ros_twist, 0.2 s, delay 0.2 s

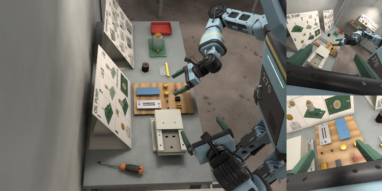R 431 -236 110, 74 -2 -68, -5 -100 -2, 110. L 435 236 405, 15 -93 -32, -93 -25 27, 110. Base. Camera 667 791 1193, -5 -66 -75, -100 5 3

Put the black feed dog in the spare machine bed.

right_twist: {linear: {x: -0.020, y: 0.009, z: -0.023}, angular: {x: 0.01, y: 0.00, z: 0.03}}
right_gripper: {position: 0.110}
left_twist: {linear: {x: 0.000, y: 0.000, z: 0.000}, angular: {x: 0.00, y: 0.00, z: 0.00}}
left_gripper: {position: 0.110}
cmd_vel: {linear: {x: 0.000, y: 0.000}, angular: {z: 0.00}}
